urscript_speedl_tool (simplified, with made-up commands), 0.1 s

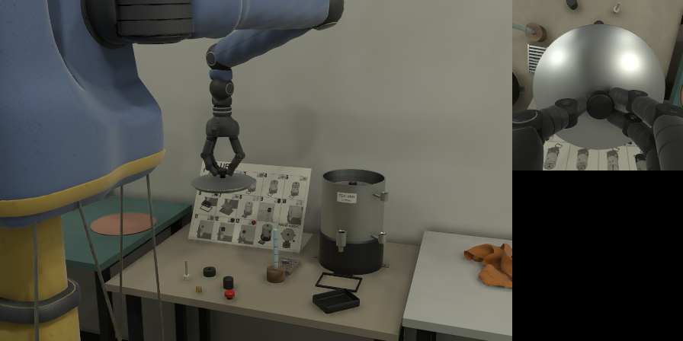R -110 472 1809, 0 100 0, -95 0 32, 24, tips 0 -23 176, 15 24 178, -15 23 177. Base. Camera 779, 0 26 97, 100 1 0

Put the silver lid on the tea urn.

speedl(in_tool([-0.046, -0.208, -0.068, -0.04, -0.04, 0.08]), a=5)
rq_move(241)
set_thumb([0.000, 0.000, 0.000])
set_index([0.000, 0.000, 0.000])
set_middle([0.000, 0.000, 0.000])
set_base([0.000, 0.000, 0.00])
